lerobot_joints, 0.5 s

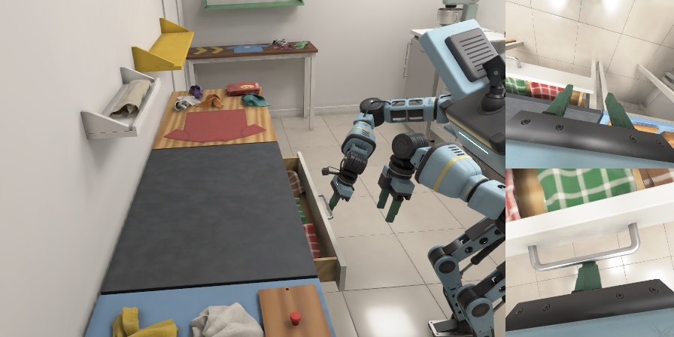R joints 116 33 -104 97 57 -67 75, 597 -158 709, 39 -3 -92, 0 -100 3, 0. L joints 128 45 -80 108 -94 96 62, 538 210 930, 21 0 -98, 1 100 0, 61. Torso joints 309. Base. Camera 968 1164 1600, -5 -88 -46, -100 8 -4
{"right_j1.pos": 115.6, "right_j2.pos": 33.0, "right_j3.pos": -104.0, "right_j4.pos": 97.4, "right_j5.pos": 56.9, "right_j6.pos": -66.8, "right_j7.pos": 74.7, "right_grip.pos": 0, "left_j1.pos": 127.9, "left_j2.pos": 44.8, "left_j3.pos": -79.9, "left_j4.pos": 107.7, "left_j5.pos": -93.7, "left_j6.pos": 96.2, "left_j7.pos": 61.8, "left_grip.pos": 55, "t1.pos": 309.0, "forward.pos": 0.0, "left.pos": 0.0, "turn_left.pos": 0.0}

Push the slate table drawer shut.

{"right_j1.pos": 115.3, "right_j2.pos": 29.5, "right_j3.pos": -103.9, "right_j4.pos": 88.1, "right_j5.pos": 56.8, "right_j6.pos": -62.9, "right_j7.pos": 70.8, "right_grip.pos": 0, "left_j1.pos": 127.5, "left_j2.pos": 44.9, "left_j3.pos": -80.1, "left_j4.pos": 107.7, "left_j5.pos": -93.9, "left_j6.pos": 95.9, "left_j7.pos": 61.8, "left_grip.pos": 55, "t1.pos": 311.5, "forward.pos": 0.0, "left.pos": 0.0, "turn_left.pos": 0.0}
